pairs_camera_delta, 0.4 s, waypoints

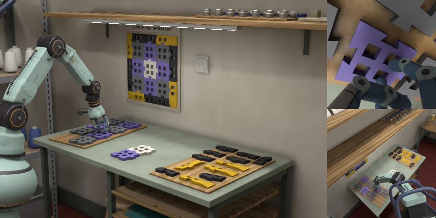R -341 117 2598, 13 91 39, 58 -39 71, 31, tips 0 29 102, 18 10 147, -18 10 147. Base. Camera 749, 0 -97 -23

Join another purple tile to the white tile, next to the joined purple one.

position x=+0 y=+14 z=+3 grip=-1 thumb thumb_x=+0 thumb_y=-1 thumb_z=+0 index index_x=+0 index_y=+0 index_z=+0 middle middle_x=+0 middle_y=+0 middle_z=+0 | base forward=+0 left=+0 turn_left=+0.0
